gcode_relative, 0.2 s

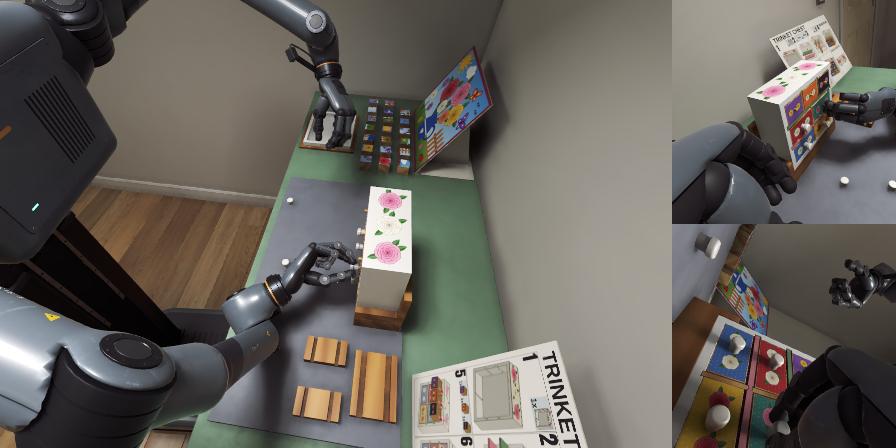R 568 3 142, 100 -3 -3, 4 94 34, 7, tips 17 35 123, 25 60 125, 6 58 124, -14 43 56. L 501 303 240, -27 -32 -91, -76 65 0, 25, tips 17 -26 123, 25 -67 125, 6 -67 124, -13 -40 66. Base. Camera 547 -357 719, -1 64 -77, 100 4 2

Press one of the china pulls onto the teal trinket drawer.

T1 G91 G1 X0.8 Y-0.1 Z-0.1 A0.0 B0.0 C0.0 S0.0
T2 G91 G1 X0.0 Y0.0 Z0.0 A0.0 B0.0 C0.0 S25.2
